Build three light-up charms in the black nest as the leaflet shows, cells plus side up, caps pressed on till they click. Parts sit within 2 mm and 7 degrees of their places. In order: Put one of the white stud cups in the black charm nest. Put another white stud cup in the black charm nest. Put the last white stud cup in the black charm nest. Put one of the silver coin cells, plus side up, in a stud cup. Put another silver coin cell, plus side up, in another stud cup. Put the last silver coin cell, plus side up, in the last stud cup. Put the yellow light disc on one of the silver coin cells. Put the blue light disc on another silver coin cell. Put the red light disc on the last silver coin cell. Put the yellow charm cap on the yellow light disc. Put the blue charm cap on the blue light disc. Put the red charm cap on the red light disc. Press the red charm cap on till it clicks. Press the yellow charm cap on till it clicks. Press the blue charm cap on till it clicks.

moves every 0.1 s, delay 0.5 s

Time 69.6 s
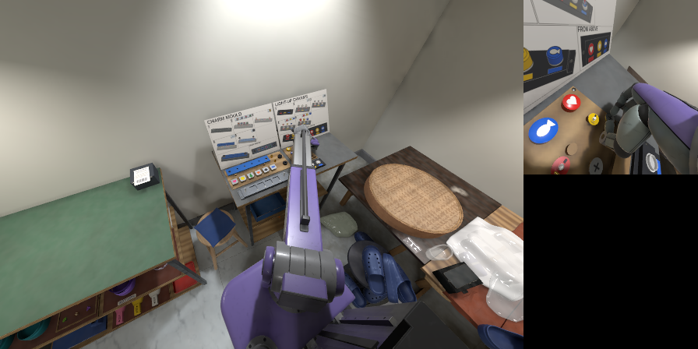C550 R579696467503600501588497548000t518533604i518561604m507533576r492529569l483531561e551643425 E469550

R508502477
R504502490t500502499i501496498
R501501497t500502500i501497499
hold
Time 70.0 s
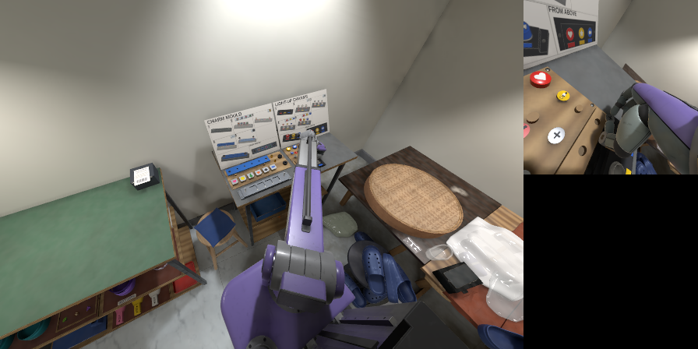C550 R585694450502600502588497548000t518533603i518561604m507533578r492530570l483531562e556641408 E469550

hold
Ri500497498
hold
hold
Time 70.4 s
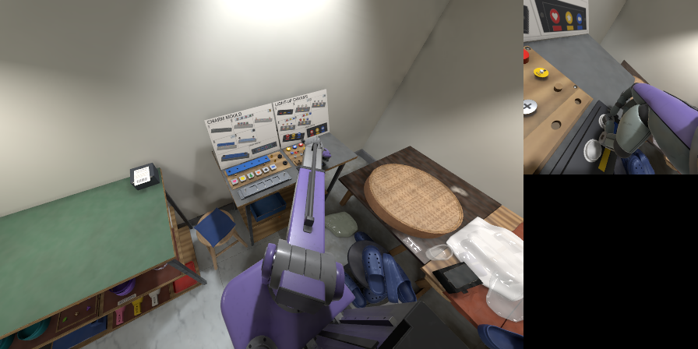C550 R589695439501600501588498548000t518533604i519561604m507533578r492530570l483531563e559641398 E469550

R500500499
R500502499
R501503499
R501503499
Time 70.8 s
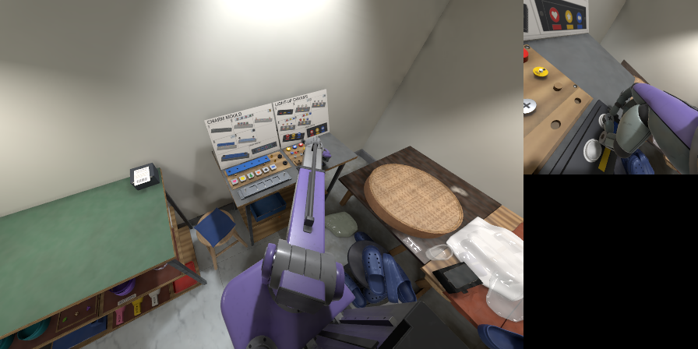C550 R589695439502600501588498548000t518533604i519561605m507533578r492530570l483531563e559641399 E469550

R501502499
R500501499
Rt500501499i500499499r500500499
R499500499t500499500i500501500r500501500l500501500
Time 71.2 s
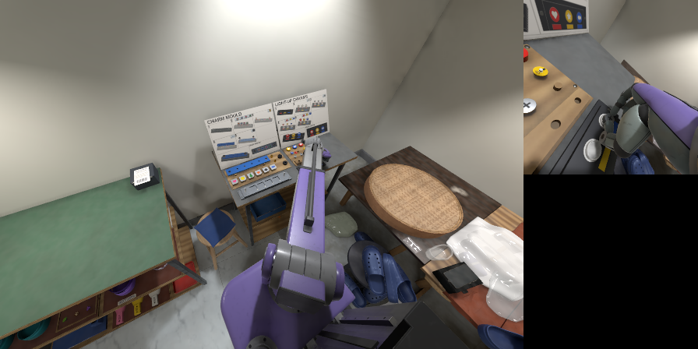C550 R589696439502600501588498548000t518533605i519561604m507533578r492530570l483531563e559641399 E469550

Rr499500500l500500499
Rr500499500l500499500
Rt500497500i499504501m500501503r500500502l500500502
Rt500494501i499507501m500501505r500500505
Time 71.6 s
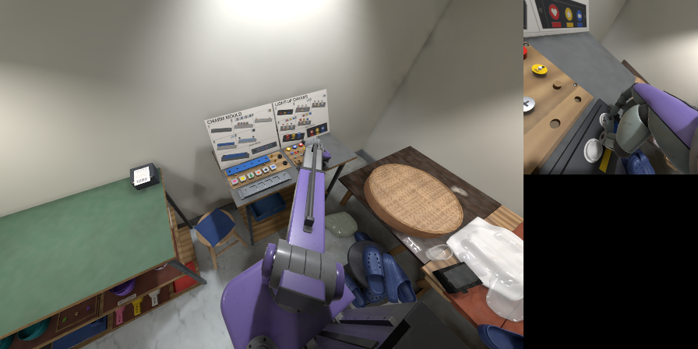C550 R589697439502600501588498548000t518533605i519561604m507533578r492530570l483531563e559642398 E469550

Rt500493500i499508501m499502507l500501503
Rm499501504r499501505l500502506
Rt499498499m500501503l500501506
Rm500501502l500501505
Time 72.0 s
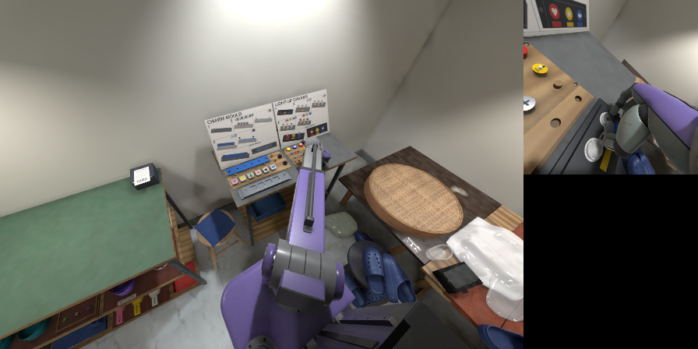C550 R589697439502600501588498548000t518533605i519561604m507533578r492530570l482531562e559642398 E469550

Rr500500501
Rm500501501
hold
hold
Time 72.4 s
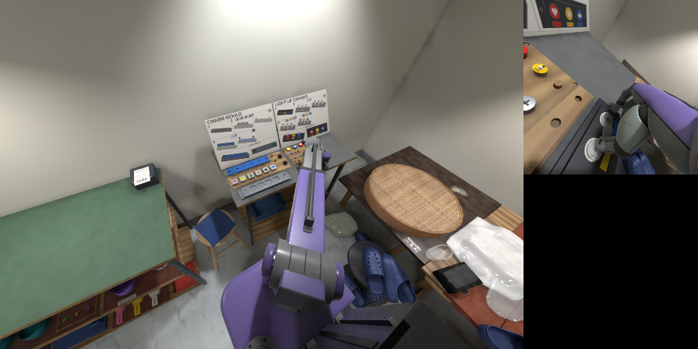C550 R589697439502600501588498548011t518526605i518569605m506535585r492530575l482531566e559642398 E469550

R500496499
R500491499
R500486500
R500483500
R500484500
R500487499
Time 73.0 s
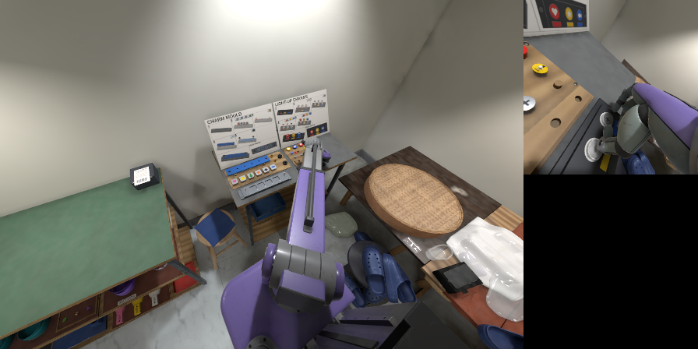C550 R589697439502600501588498548013t517525604i517570605m507536586r491531579l482532570e559642398 E469550

hold
hold
hold
R500499500
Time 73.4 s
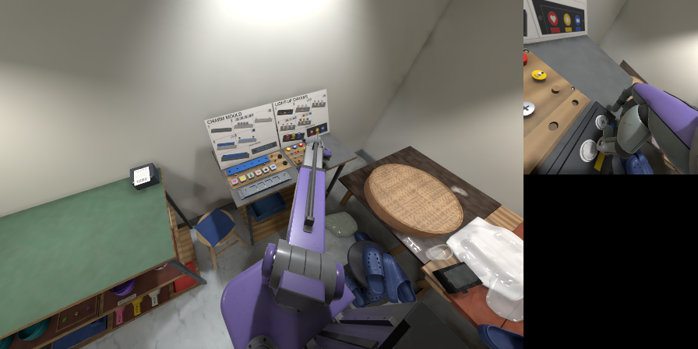C550 R589692439502600501588498548013t517525604i517570605m507536586r491531579l482532570e559639398 E469550

Rt501498503i499504505
Rt502489511i498514512
Rt501477517i498526514
Rt498471514i499525508
Rt499476507i500520501
Rt498485502
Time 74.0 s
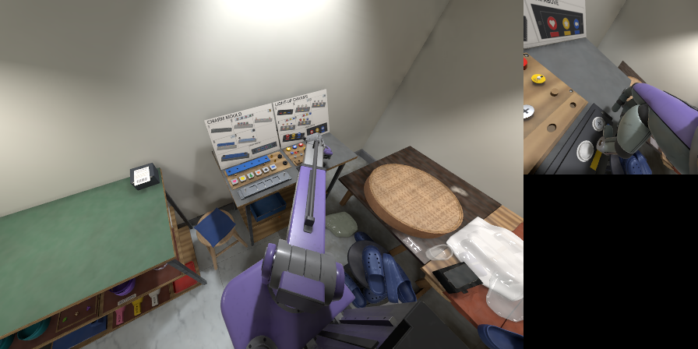C550 R589690439502600501588498548013t517525604i517570605m507536586r491531579l482532570e559636398 E469550

Rt499493500
hold
Rt498502500i500498501
R498499500501501500500t499506500i500495502
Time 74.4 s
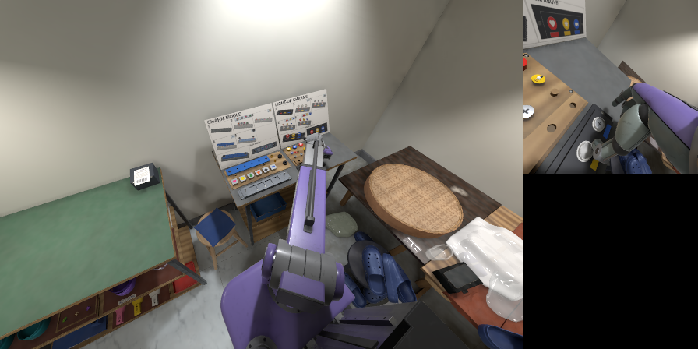C550 R589690439502600501588498548051t517501621i515597620m507536586r491531579l482532570e559636398 E469550

R495499501502502500500t499509500i500492503
R490499503503503501500t500511500i500491503
R486499504503505501500t500511500i500490502
R482499506504506502500t500511500i500490502
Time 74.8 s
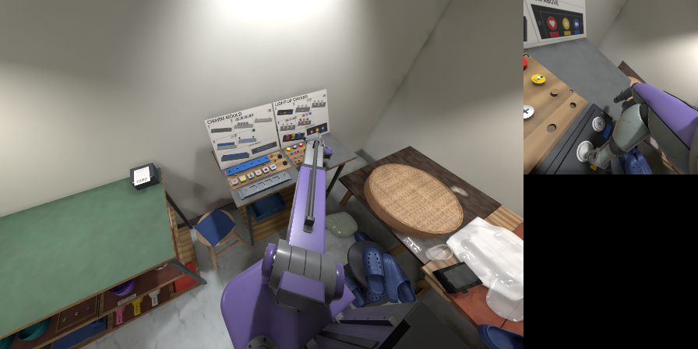C550 R589690439502600501588498548065t516491622i515604618m507536586r491531579l482532570e559636398 E469550

R479499507505507502500t500510500i500490502
R477500508506508502500t500508500i500492501
R476500508507509502500t500506500i500491501
R476500508507509502500t500505500i500491500
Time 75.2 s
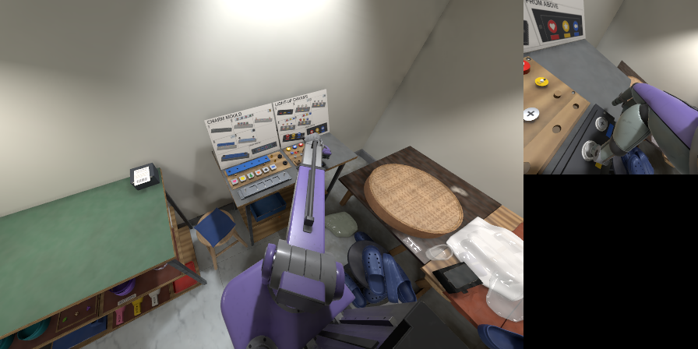C550 R587689440501600503589498546050t515501622i515595621m507536586r491531579l482532570e558636398 E469550

R476499508506508502500t500505500i500489500
R476499507506508502500t500505500
R476500507506508503500t500506500
R476500508506508503500t500507500
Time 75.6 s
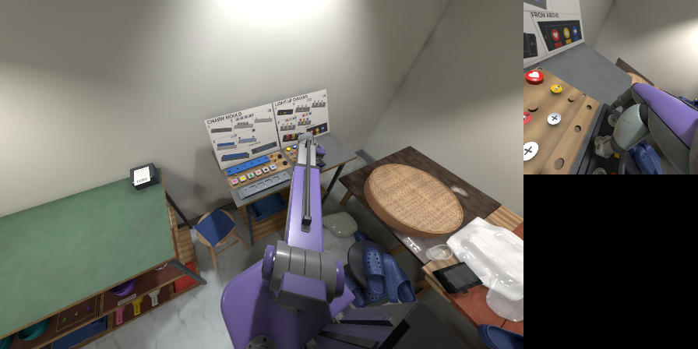C550 R579689443499600510593497536033t515512622i515583623m507536586r491531579l482532570e551637400 E469550

R476500508506508502500t500499499i500495499m500500499r500500498l501500500
R476499508506508502500t500499500i499499500m500500501r500500499l500500501
R476500507506508502500t500501500m500500501
R479501507505507502500t500504500i499500500m499500500l500500501
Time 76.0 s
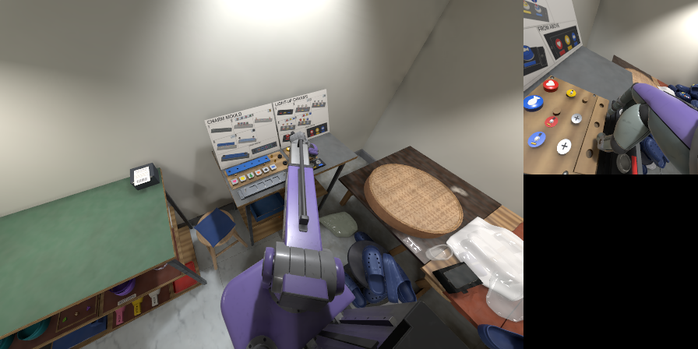C550 R570689446498598518597497525021t515518622i516572623m507536586r491531579l482532570e543638402 E469550

R483503506505506502500t501509498i501494499m500499496r500499496l501500497
R488505504503504501500t500502500i500501500m500501500r500500499l500501501
R493507502502503501500m500500501r500500501
R496506501r500500501l500501502
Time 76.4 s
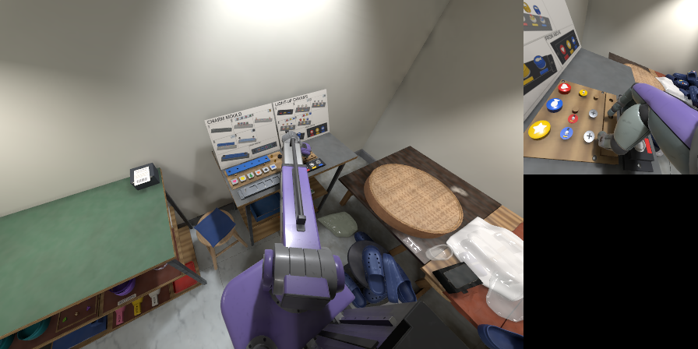C550 R561689450498596526599498515018t515520622i515569623m507536587r491531578l482532570e534639404 E469550

R498504500
hold
hold
hold
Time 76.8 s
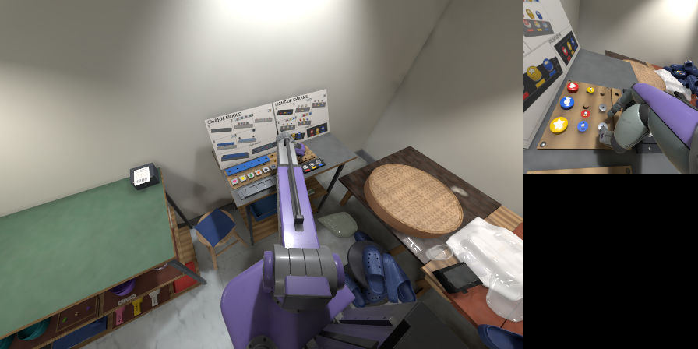C550 R555691452498595532600499507011t516526621i515567623m506536585r491531577l482532569e528640406 E469550

R501503500
R501507500
R501508499
R500507499
R500505499
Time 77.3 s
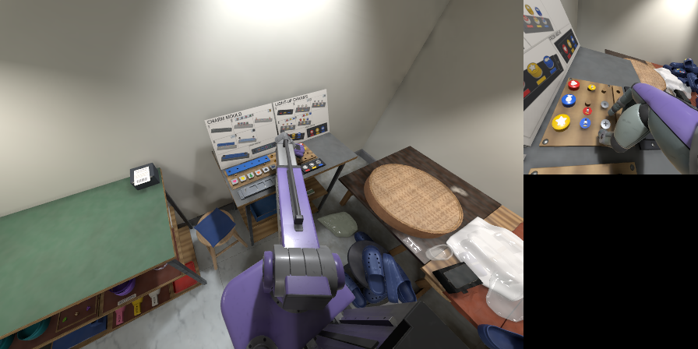C550 R554693452498595532600500506014t515524622i515570623m506536587r491531578l481533570e527642406 E469550

hold
R500501500
Rt500503500i500498500
Rt500506500i501494500
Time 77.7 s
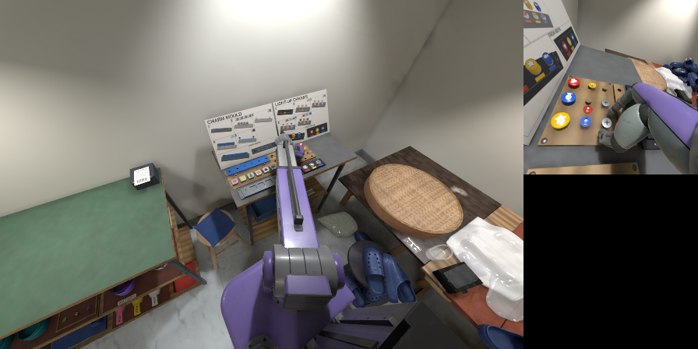C550 R554695452498595532600500506014t515524622i515570623m506536587r491531578l481533570e527644406 E469550

R500499499t500506500
Rt500505500i501494500
Rt500505500i501495499
Rt499505500i500495499
